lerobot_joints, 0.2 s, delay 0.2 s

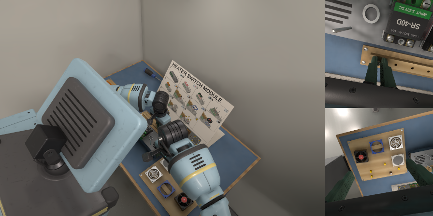R joints 141 39 -90 114 -65 96 -103, 407 -146 238, 0 0 -100, 0 100 0, 110. L joints 106 21 -81 75 80 -92 53, 587 115 31, 0 0 -100, 1 100 0, 8. Torso joints 414. Base. Camera 146 -379 973, 44 48 -76, 77 -64 4
{"right_j1.pos": 141.2, "right_j2.pos": 38.6, "right_j3.pos": -89.6, "right_j4.pos": 114.4, "right_j5.pos": -65.2, "right_j6.pos": 96.4, "right_j7.pos": -102.7, "right_grip.pos": 100, "left_j1.pos": 106.2, "left_j2.pos": 21.0, "left_j3.pos": -81.3, "left_j4.pos": 75.1, "left_j5.pos": 80.1, "left_j6.pos": -92.5, "left_j7.pos": 52.6, "left_grip.pos": 7, "t1.pos": 413.7, "forward.pos": 0.0, "left.pos": 0.0, "turn_left.pos": 0.0}

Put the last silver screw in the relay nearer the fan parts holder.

{"right_j1.pos": 141.2, "right_j2.pos": 38.6, "right_j3.pos": -89.6, "right_j4.pos": 114.5, "right_j5.pos": -65.2, "right_j6.pos": 96.3, "right_j7.pos": -102.7, "right_grip.pos": 100, "left_j1.pos": 109.1, "left_j2.pos": 21.5, "left_j3.pos": -81.2, "left_j4.pos": 76.3, "left_j5.pos": 82.6, "left_j6.pos": -94.5, "left_j7.pos": 53.6, "left_grip.pos": 0, "t1.pos": 414.3, "forward.pos": 0.0, "left.pos": 0.0, "turn_left.pos": 0.0}
